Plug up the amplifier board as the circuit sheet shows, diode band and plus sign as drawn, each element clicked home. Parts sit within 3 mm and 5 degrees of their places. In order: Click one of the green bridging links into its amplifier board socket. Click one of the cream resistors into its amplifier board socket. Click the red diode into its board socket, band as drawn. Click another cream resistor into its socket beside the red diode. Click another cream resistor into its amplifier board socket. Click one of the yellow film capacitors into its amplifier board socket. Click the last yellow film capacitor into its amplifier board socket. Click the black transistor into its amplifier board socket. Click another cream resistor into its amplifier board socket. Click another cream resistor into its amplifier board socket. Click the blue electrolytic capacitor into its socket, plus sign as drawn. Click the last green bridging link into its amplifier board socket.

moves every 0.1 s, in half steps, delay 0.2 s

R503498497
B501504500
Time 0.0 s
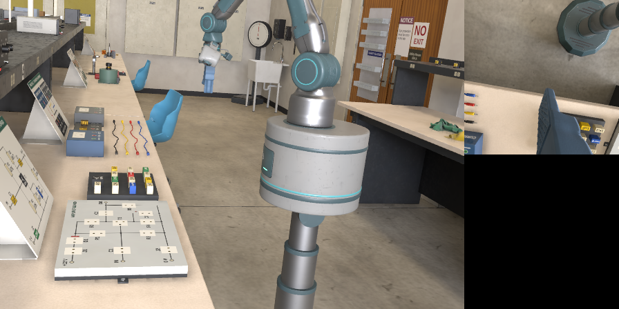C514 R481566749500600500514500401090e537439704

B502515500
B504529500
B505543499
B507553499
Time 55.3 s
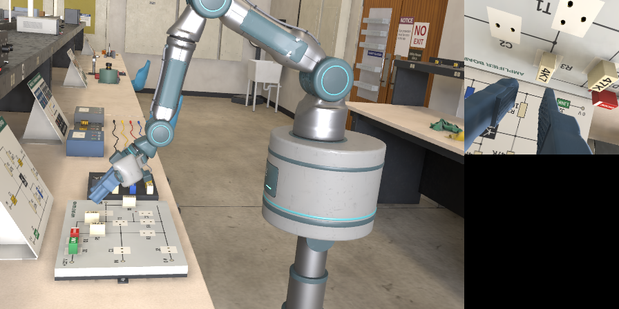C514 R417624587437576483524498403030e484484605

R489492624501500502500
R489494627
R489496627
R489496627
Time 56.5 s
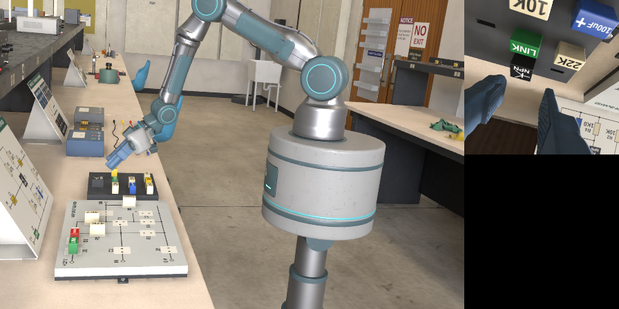C514 R408623664436575483525499403044e485486660

R492512606501502502500
R492514590
R494516565
R498516541
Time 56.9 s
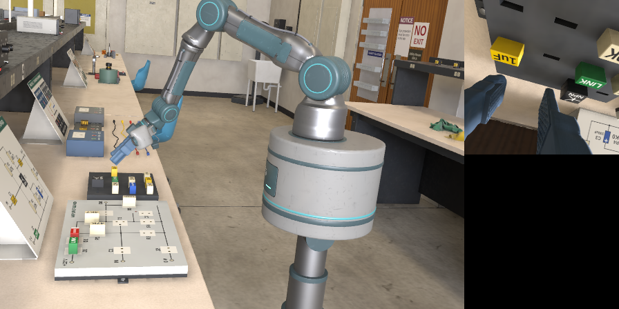C514 R406626689436575483524499403044e488493675

R500510518
hold
hold
R503496497
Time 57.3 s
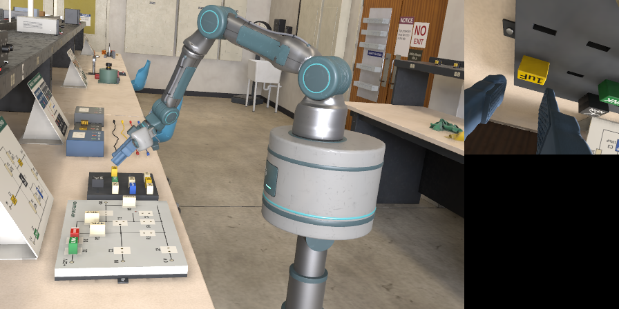C514 R405629697436575483524499403044e489500681

R504496499501500502500
hold
R503502497
R503510495
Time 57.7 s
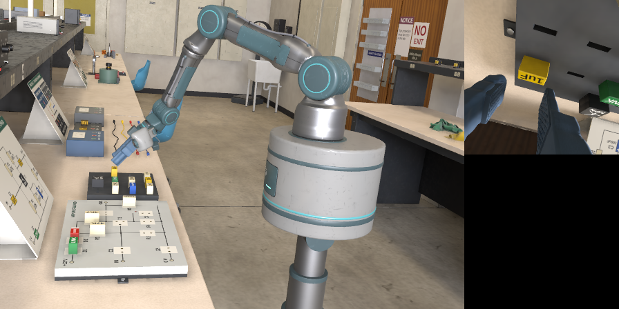C514 R405629697436575484524500403044e489500681

R503522495
R503530497
R503532500
R501522502
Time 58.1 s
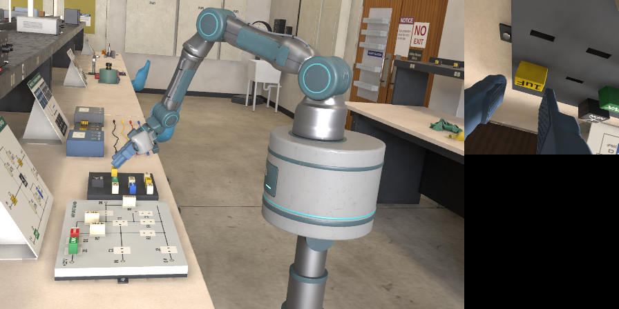C514 R405633697436575484524500403044e489502682

R503514500
hold
R503500500
R502498499500500500460
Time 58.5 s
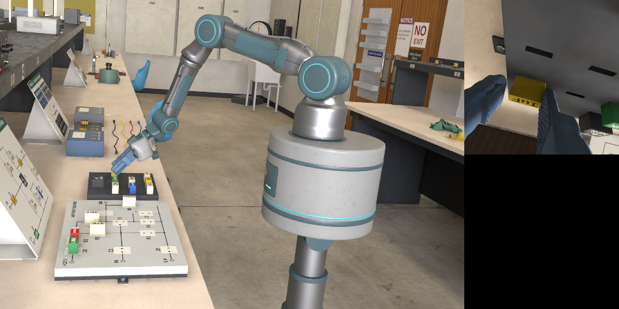C514 R405638697436575484524500403044e488507683

R503498497500500500460
R503496497500500500460
R503496497500500500490
R502496499500500500490
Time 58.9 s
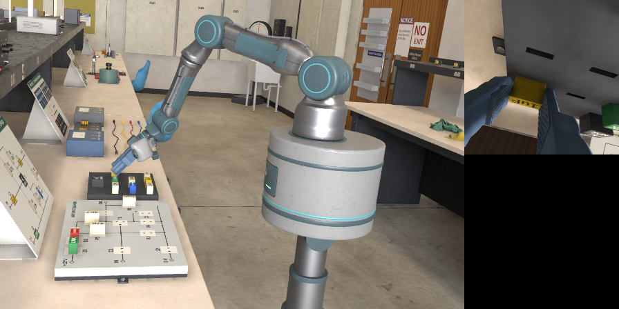C514 R405638697436575484524500403037e488507683

R503496497500500500490
hold
hold
hold
hold
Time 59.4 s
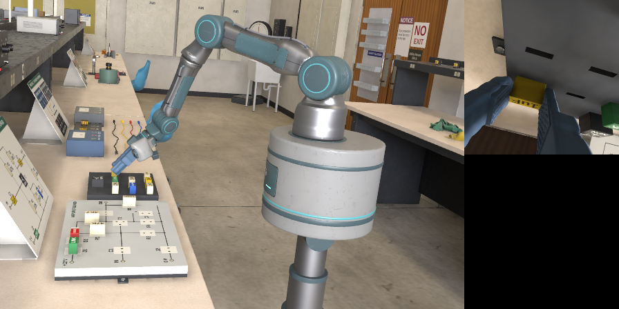C514 R405638697436575484524500403036e488507683

hold
hold
hold
R505496496
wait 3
R503480497
R503460497
R503440497
